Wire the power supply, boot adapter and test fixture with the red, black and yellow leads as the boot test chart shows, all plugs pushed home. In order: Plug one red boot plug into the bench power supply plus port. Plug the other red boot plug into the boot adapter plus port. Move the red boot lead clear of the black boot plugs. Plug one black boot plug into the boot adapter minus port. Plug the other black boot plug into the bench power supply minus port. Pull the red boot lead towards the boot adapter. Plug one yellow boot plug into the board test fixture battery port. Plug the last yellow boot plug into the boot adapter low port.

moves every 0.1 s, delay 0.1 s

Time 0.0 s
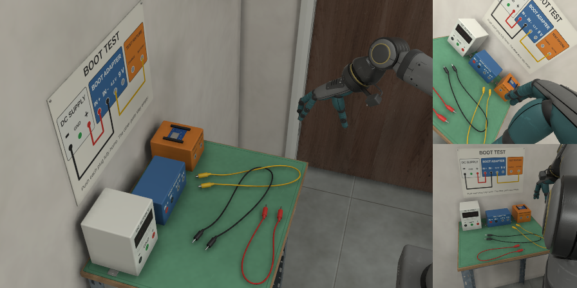C542 R558687478500600500405500532081t513490603i518589604m503590605e632652413

hold
B503498500
B510491500
B519482500
R498501504 B529474499
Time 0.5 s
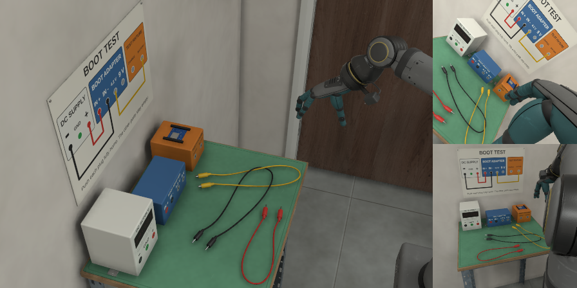C542 R556687483500600500405500532081t513490603i518589604m503590605e630652418

B537467499
B542462499
B546459499
B547457499
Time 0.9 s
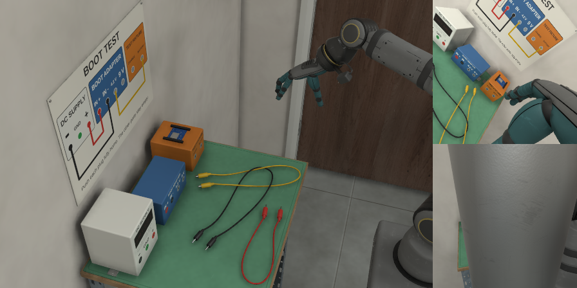C542 R544687504500600500405500532081t513490603i518589604m503590605e618652438

B546458499
B543461499
B539465499
B532472499
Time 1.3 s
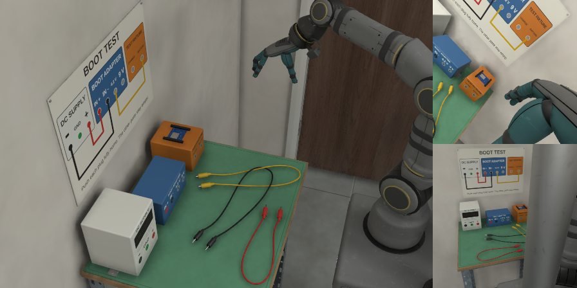C542 R533687524500600500405500532081t513490603i518589604m503590605e609652455

B523480499
B512488500
hold
hold
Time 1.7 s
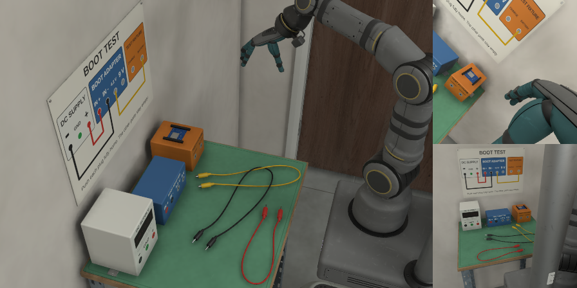C542 R528688534500600500405500533081t513490603i518589604m503590605e602652467

hold
hold
hold
hold
hold
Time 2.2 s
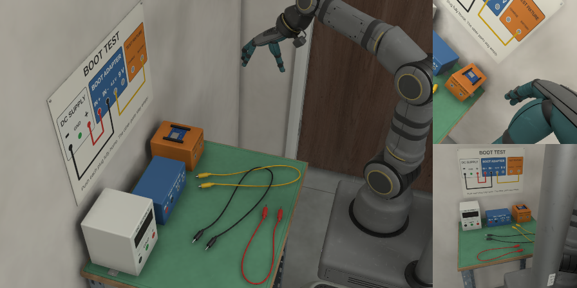C542 R528687534500600500405500533081t513490603i518589604m503590605e602652467

Ri499500500m500496500
Ri498500500m500476497
Ri496500500m501455480
Ri496500500m501456466
Rm501474463
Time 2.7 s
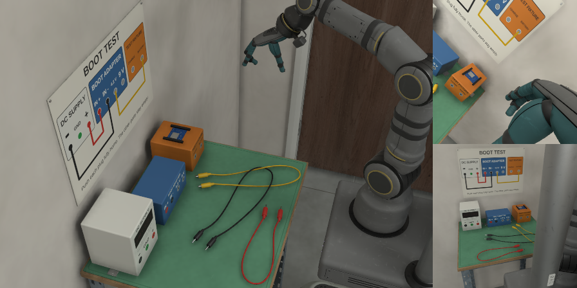C542 R528687534500600500405500533065t513490603i514589604m504546587e602652467

Rm501491480
hold
Rm500499495
Rt500502501i500498501
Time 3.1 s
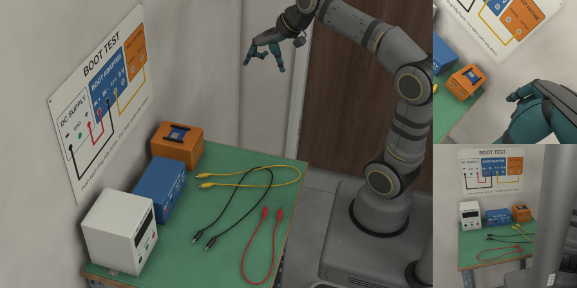C542 R528687534500600500405500533060t513490603i513588604m505537566e602652467

R496503500500504500500t500507501i500493499
R493508500499510501500t500510498i500488494m500500499
R488515499499518501500t500512494i500488489
R484520498499525502500i500489488
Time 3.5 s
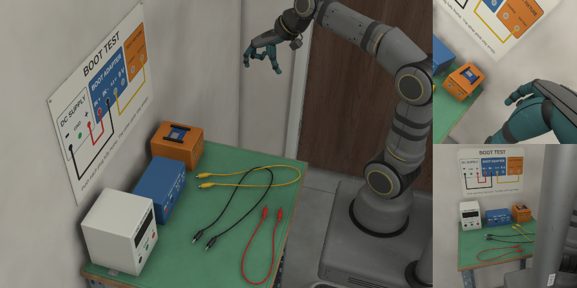C542 R527689533499600500408500539048t512496603i513576602m505537562e602652467

R481526494499532502500i500490492
R481531490498536502500t497498492i501490497
R483535484498539502500t499496489i501491499
R486538479498540503500t499499488i501495500
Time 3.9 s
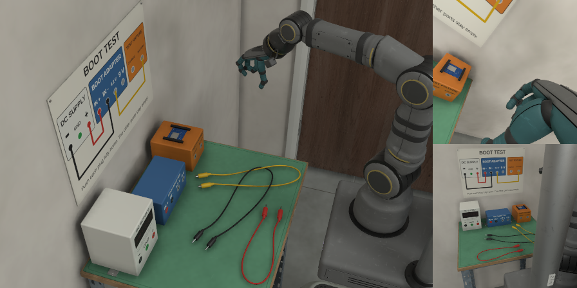C542 R520700530497600498435500576029t514507598i514562592m505537562e602652464

R490540474498540503500t499506492i500495500
R493540470498540503500t500511495i500497500
R497537470499540503500t501511498
R499531472501541503500t501505499
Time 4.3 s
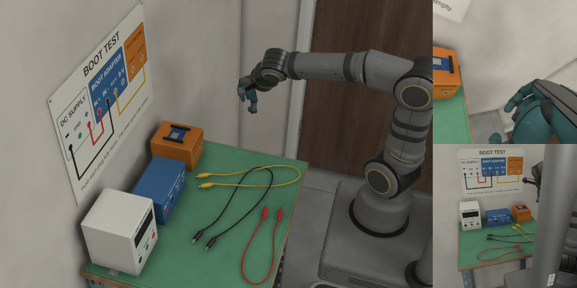C542 R517715520493600498478500598018t513516591i514557592m505537562e599652464

R501527474503541503500
R502525474503540503500t500501500
R504526473503540503500t500503500
R505526472502540503500t500501500i500499500
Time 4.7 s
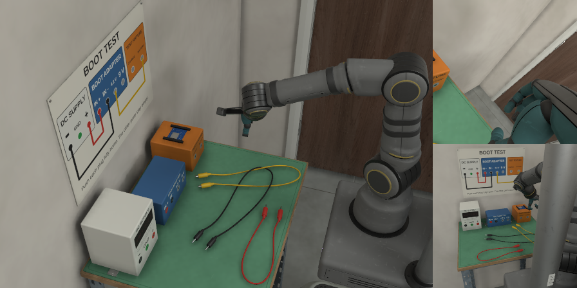C542 R517724510490599506528497596015t514519591i514557592m505537562e591653470

R505527470502540502500t500504499i501495498m500500499
R506527468502540502500t500501500i500499500m500500501
R507528467502540502500t501502500i500501500m500500501
R509527467502540502500
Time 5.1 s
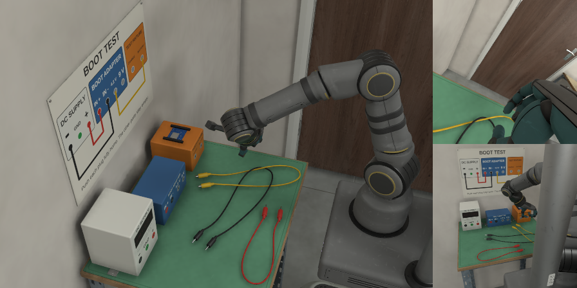C542 R519734499492599513570496571012t514522590i515556591m505537562e578657478

R508524471502534502500
R507519476502526501500e480508489
R506516481501521501500e486503470
R506514482501519501500e490502456
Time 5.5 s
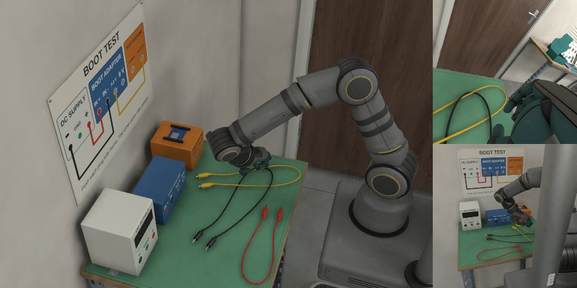C542 R522741491496598518590496544012t515522590i514557591m505537563e571660479

R506514481501520502500e491504450
R506514479501521502500e491508447
R506515478501522502500e491512447
R506515477501522502500e492517447
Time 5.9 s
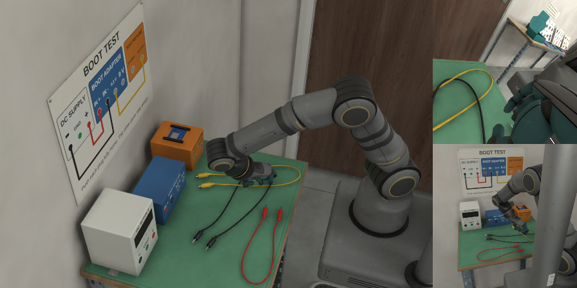C542 R525748482500598520599497516012t515522590i514557591m505537563e566663457

R508517475502524502500e493523446
R509518474502525502500e495528446
R507516478502522502500e497528455
R505511484501516502500e498523467
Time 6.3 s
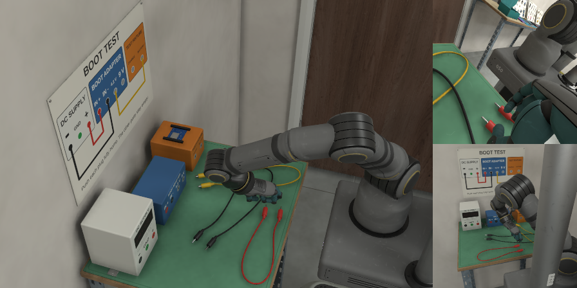C542 R528754473504597523599499487012t515522590i514557591m505537563e564672439

R503506491500509501500e499513482
Re499506492
hold
hold
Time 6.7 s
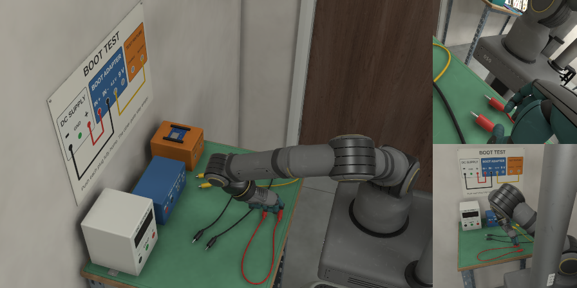C542 R528756470505597522598500479012t515522590i514557591m505537563e563675434

hold
hold
hold
R500499502
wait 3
R500506504e497506496
R501512507e494513492
